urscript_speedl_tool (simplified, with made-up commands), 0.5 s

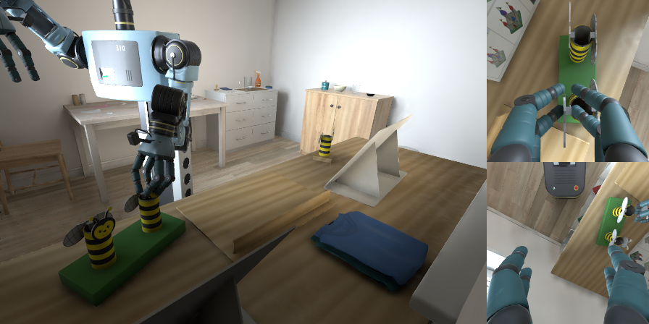R -525 53 595, 0 100 0, 94 0 -33, 112, tips 19 -66 131, 19 66 131, -19 66 131, -19 -66 131. L -221 308 550, -18 91 -38, -89 1 45, 8, tips 19 12 131, 19 -12 131, -19 -12 131, -19 12 131. Base. Camera 478, 1 39 92, 100 -3 0

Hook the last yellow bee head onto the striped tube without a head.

right: speedl(in_tool([0.000, 0.000, 0.000, 0.00, 0.00, 0.00]), a=5)
right: rq_move(0)
right: set_thumb([0.000, 0.000, 0.000])
right: set_index([0.000, 0.000, 0.000])
right: set_middle([0.000, 0.000, 0.000])
right: set_ring([0.000, 0.000, 0.000])
left: speedl(in_tool([-0.007, 0.000, 0.007, 0.00, 0.00, 0.00]), a=5)
left: rq_move(238)
left: set_thumb([0.000, 0.000, 0.000])
left: set_index([0.000, 0.000, 0.000])
left: set_middle([0.000, 0.003, 0.000])
left: set_ring([0.000, 0.000, 0.000])
set_base([0.000, 0.000, 0.000])
